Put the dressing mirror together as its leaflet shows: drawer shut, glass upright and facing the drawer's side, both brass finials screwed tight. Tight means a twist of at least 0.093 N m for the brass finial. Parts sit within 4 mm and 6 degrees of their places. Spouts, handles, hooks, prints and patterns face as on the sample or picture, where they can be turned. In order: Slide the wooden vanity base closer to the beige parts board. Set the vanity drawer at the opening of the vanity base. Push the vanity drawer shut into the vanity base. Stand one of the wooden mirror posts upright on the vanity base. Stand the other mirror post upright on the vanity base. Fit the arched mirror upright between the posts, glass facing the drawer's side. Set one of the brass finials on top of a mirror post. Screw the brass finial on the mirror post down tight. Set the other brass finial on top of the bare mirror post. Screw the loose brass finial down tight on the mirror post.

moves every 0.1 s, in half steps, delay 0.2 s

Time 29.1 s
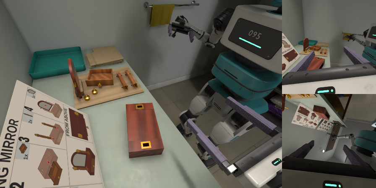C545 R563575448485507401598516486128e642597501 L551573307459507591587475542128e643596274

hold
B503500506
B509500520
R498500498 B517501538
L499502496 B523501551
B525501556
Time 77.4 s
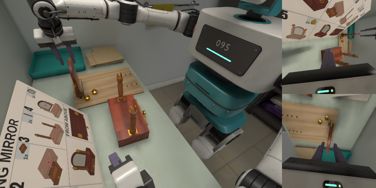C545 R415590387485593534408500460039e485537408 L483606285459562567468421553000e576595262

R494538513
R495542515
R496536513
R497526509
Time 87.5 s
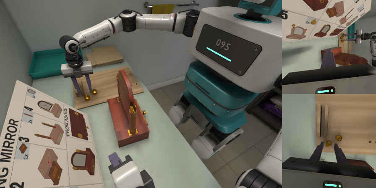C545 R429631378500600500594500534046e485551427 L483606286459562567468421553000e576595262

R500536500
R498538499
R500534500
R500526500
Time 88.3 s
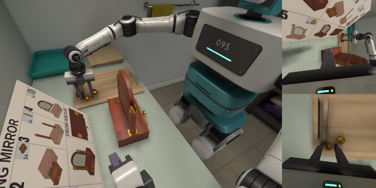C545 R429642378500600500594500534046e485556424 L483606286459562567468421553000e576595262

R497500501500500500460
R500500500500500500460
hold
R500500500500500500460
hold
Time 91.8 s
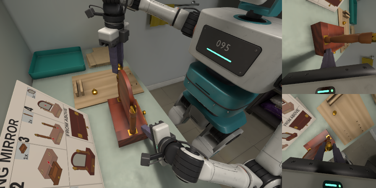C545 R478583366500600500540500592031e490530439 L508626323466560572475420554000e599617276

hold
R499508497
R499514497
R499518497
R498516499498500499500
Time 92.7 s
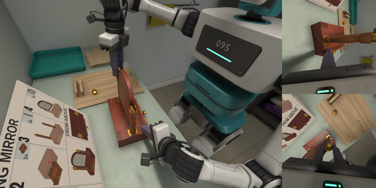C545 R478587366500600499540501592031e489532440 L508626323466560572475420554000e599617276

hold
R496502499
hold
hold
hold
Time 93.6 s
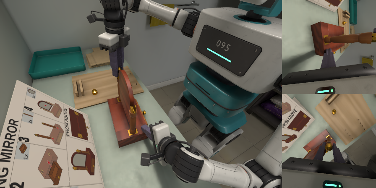C545 R478587366500600500547500588031e489532440 L508626323466560572475420554000e599617276

R503508503500616500500e504490506
R503508503500618500500e504488506
R504508501498618499500e504490506
R502508501498612499500e504490501
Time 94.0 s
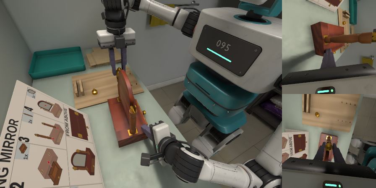C545 R479587367500600500598501521031e490530441 L508626323466560572475420554000e599616276

R502508501500586500500
R500508500500552500510
R498508499500510500505
R496508501500470500500
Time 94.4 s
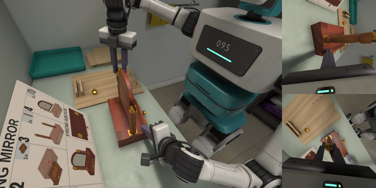C545 R480588367499600499591500459031e491528441 L508626323466560572475420554000e599617276

R493506502500428500500
R491502501500398500500
R490500499502386501500e497506497
R492502497502384501500e497504495
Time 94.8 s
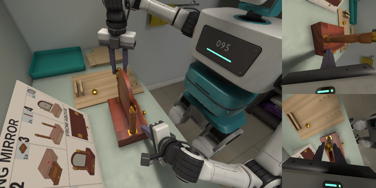C545 R479588367500600499600500506036e490531441 L508626323466560572475420554000e599617276

R493502496500384500500e497506495
R491502495501388498500
R493500496500414500500
R497502497500448500488
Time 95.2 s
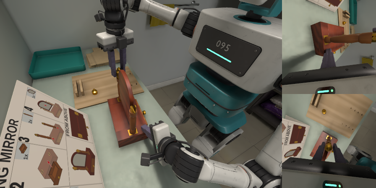C545 R478588367500600499559500581036e490532440 L508626323466560572475420554000e599617276

R497502501500492500500
R497502501500532500500
R501502503500572500500
R503502505500602500500e504488506
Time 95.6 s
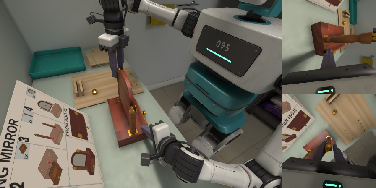C545 R478588366500600499550501587033e489533440 L508626323466560572475420554000e599617276

R503502503501614498500
R503502503501616498500
R504502501500618500500
R504502499498612499504e505486504
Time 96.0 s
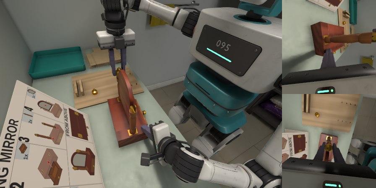C545 R479588367500600500595500532031e490531441 L508626323466560572475420554000e599617276

R503500499498584499500
R501500498500550500510
R498500499500508500505
R496502501500470500500
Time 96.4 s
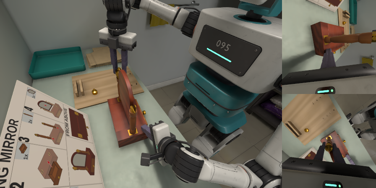C545 R480588367500600500591500458041e491529441 L508626323466560572475420554000e599617276

R494502500500428500500
R492502499500398500500
R490502499501386498500e497510501
R491502497501384498500e497504495
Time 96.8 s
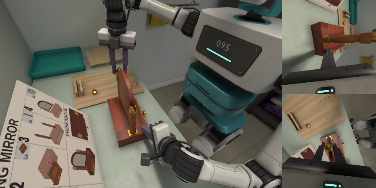C545 R479588367499600499600501506036e490531441 L508626323466560572475420554000e599617276

R493502496500384500500e496506492
R493502496500388500500e497508497
R495502496500414500500
R495502496500448500488
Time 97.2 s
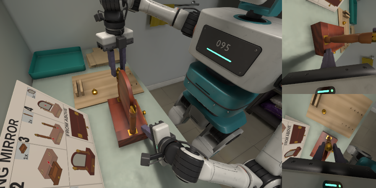C545 R478588367500600499559500581036e490532440 L508626323466560572475420554000e599616276

R496502499500492500500
R499502502500532500500
R501502504500572500500
R501502504500602500500
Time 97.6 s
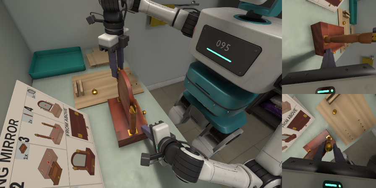C545 R478588366500600499550501587032e490533440 L508626323466560572475420554000e599616276

R503502503500614500500e504488506
R503502503500616500500
R504502501500618500500
R504502499500612500500e504488501
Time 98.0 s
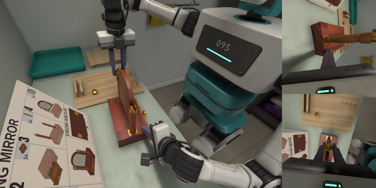C545 R479588367500600500598501521031e490531441 L508626323466560572475420554000e599616276

R503500499500584500500
R501500498500550500510
R498500499500508500505
R496500501500470500500
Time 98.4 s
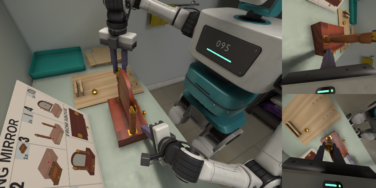C545 R480588367499600500592500461031e491529441 L508626323466560572475420554000e599617276

R493500502500428500500
R491502501501398498500e498506499
R490502499501386498500e497506497
R491502495500384500500e496510494
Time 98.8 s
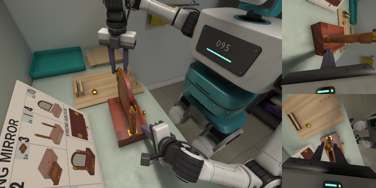C545 R479588368500600500600500506041e491530441 L508626323466560572475420554000e599617276

R493502496500384500500e496510494
R493502496500388500500e496508492
R493502496500414500500e497506495
R495502496500446500500
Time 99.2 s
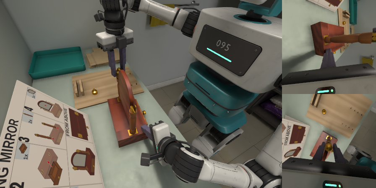C545 R478588367500600499559500581036e490532440 L508626323466560572475420554000e599616276

R496502499500474500500
hold
hold
R500502500500518500489
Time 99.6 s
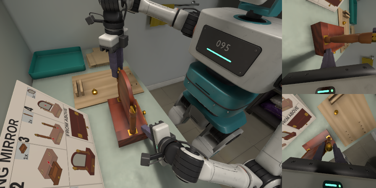C545 R477588366500600499536501593036e489533440 L508626323466560572475420554000e599617276

R499502502500542500500
R501502504500574500500
R503502505500602500500
R503502503501614498500e504486506
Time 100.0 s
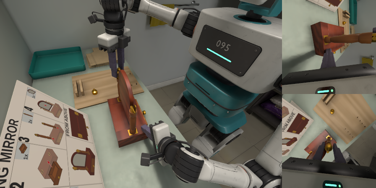C545 R478588367500600499564501576031e490533440 L508626323466560572475420554000e599617276

R504502501499616497500
R506502500500616500500
R506502500500612500500
R503502499498584499500
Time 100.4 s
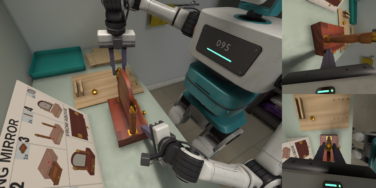C545 R479588367499600500600501499031e490530441 L508626323466560572475420554000e599616276

R501500498499550497510e504490501
R498500499501508498505
R496500499500470500500
R494500500500428500500
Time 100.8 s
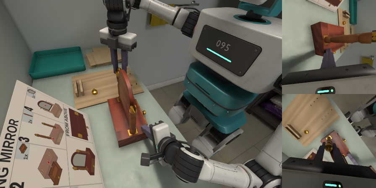C545 R480588367500600500592500460031e491529441 L508626323466560572475420554000e599617276

R491502501500398500500
R490504499500386500500
R491502497501384498500e497506497
R493502496501384498500e497502495
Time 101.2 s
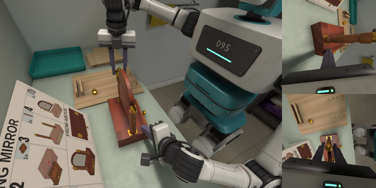C545 R479588367499600499599501517036e490531441 L508626323466560572475420554000e599617276

R493502496500388500500
R493502496500414500500
R495502496500448500488
R498502499502492501500
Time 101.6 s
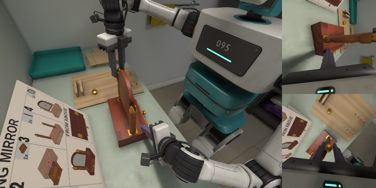C545 R478588366500600499547500588036e489533440 L508626323466560572475420554000e599617276

R499500502500532500500
R501500504500572500500
R501502504500602500500e504488506
R503502503498614499500
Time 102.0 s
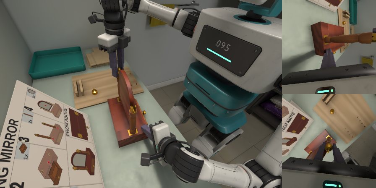C545 R478588367500600500564500577031e490533440 L508626323466560572475420554000e599617276

R503500503498616499500
R504500501500618500504
R504500499500612500500e504486501
R503500499500584500500
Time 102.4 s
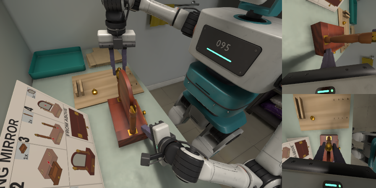C545 R479588367500600500600500498031e490531441 L508626323466560572475420554000e599616276

R501500498500550500510
R498500499500508500505
R496502501500468500500
R494504500500428500500
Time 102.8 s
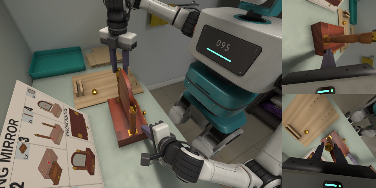C545 R480588367500600500592500460041e491529441 L508626323466560572475420554000e599616276

R492502499500398500500e498506499
R490502499500386500500e499504497
R491502497500384500500
R493502496503384499500
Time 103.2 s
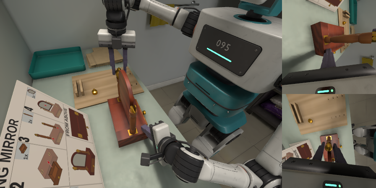C545 R479588367500600499596501528036e490531441 L508626323466560572475420554000e599616276

R493502496502388501500
R493502496500414500500
R496502499500450500488
R498502499500492500500
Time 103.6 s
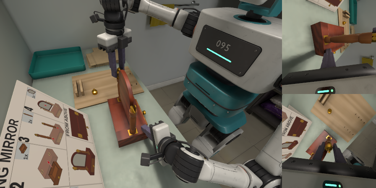C545 R478588366500600499547500588036e489533440 L508626323466560572475420554000e599617276

R499502502500532500500e503490503
R501502504501572498500
R501500504501602498500
R503500503500614500500
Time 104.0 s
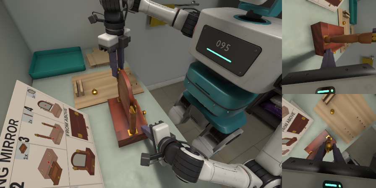C545 R478588367500600499564500577031e490532440 L508626323466560572475420554000e599617276

R505500504500616500500e504488506
R504500501498618499500
R504500499498612499500
R503500499500584500500
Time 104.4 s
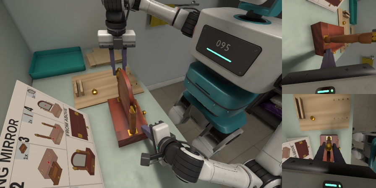C545 R479588367500600499600500498031e491530441 L508626323466560572475420554000e599616276

R501500498500550500510e503490499
R498500499500508500505
R496500499500468500500
R494500500500428500500
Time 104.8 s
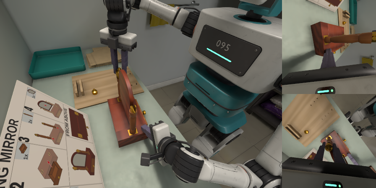C545 R480588367499600500592500460031e491529441 L508626323466560572475420554000e599617276

R491502501501398498500
R490502499501386498500e497508497
R491502497500384500500e497504495
R493502496500384500500e497508497
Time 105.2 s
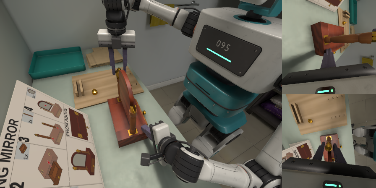C545 R479588367500600499596500528036e490531441 L508626323466560572475420554000e599617276

R493502496502388501500e495508490
R493502496502414501500e496506492
R495502496500446500500e499502497
R496502499500474500500
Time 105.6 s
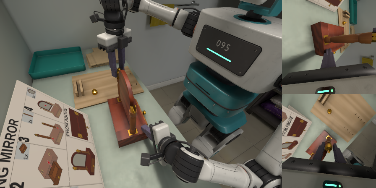C545 R478588366500600500547500588036e489533440 L508626323466560572475420554000e599617276

hold
hold
R499502502500520500488
R499502502500542500500
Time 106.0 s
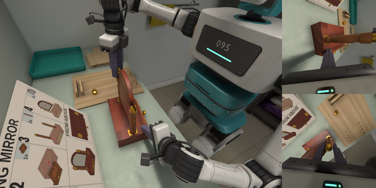C545 R478588366500600500536500593036e489532439 L508626323466560572475420554000e599616276

R501502503498574499500
R503502503498602499500
R503502505501614498500
R503502503501616498500e505484504
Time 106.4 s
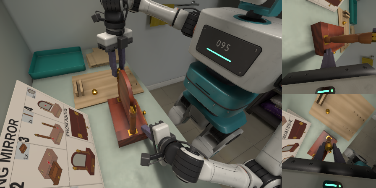C545 R478588367499600499579501561031e490532441 L508626323466560572475420554000e599616276

R504502501498616499500
R504502499498612499500
R503502499500584500504
R501502498500550500510
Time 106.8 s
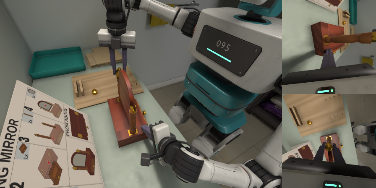C545 R480588367500600499597500478031e491530441 L508626323466560572475420554000e599617276

R498502499500508500505
R496502501500468500500
R494502500501428498500
R492502499501398498500e498506499
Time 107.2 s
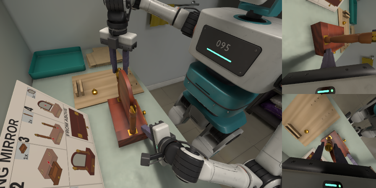C545 R480588367499600500595501468041e491530441 L508626323466560572475420554000e599617276

R490502499500386500500e498506499
R491500497500384500500e497508497
R493502496500384500500e496508492
R493502496500388500500e496508492
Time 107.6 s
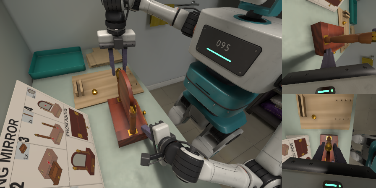C545 R478588367500600499587500549036e490531441 L508626323466560572475420554000e599616276

R493502496500414500500
R495502496500450500488
R498502499500492500500
R499500502500532500500
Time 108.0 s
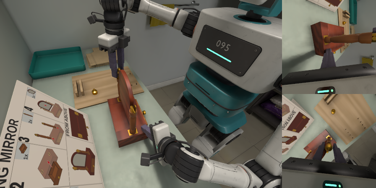C545 R478588366500600499541501591036e489533440 L508626323466560572475420554000e599617276

R501500504500572500500
R501502504501602498500
R503502503501614498500e504486506
R505502504500616500500
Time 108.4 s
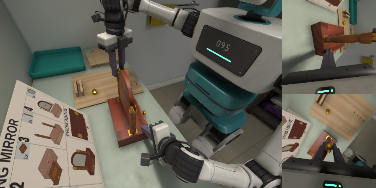C545 R478588367500600499579500561031e490533441 L508626323466560572475420554000e599617276

R506502502500616500504
R504502499499612497500
R503502499499586497500e504488501
R501502498500552500510
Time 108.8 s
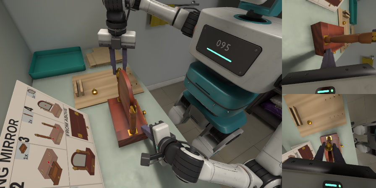C545 R480588367500600500598500478031e491530441 L508626323466560572475420554000e599616276

R498502499500508500505
R496500501500468500500
R494500500500428500500
R492502499501398498500
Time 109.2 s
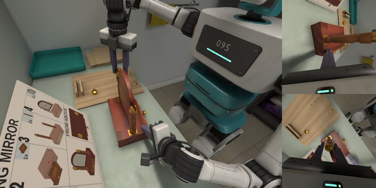C545 R480588367499600500593501463041e491529441 L508626323466560572475420554000e599616276

R490502499501386498500
R491502497500382500500e498506499
R491502497500382500500
R493502496500390500500
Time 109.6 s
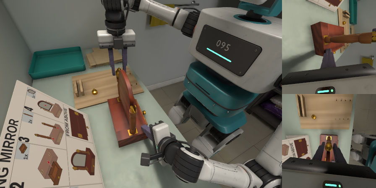C545 R478588367500600499587500549036e490532441 L508626323466560572475420554000e599616276

R495502496500416500500
R495502496502448501488
R498502499502492501500
R499502502500532500500
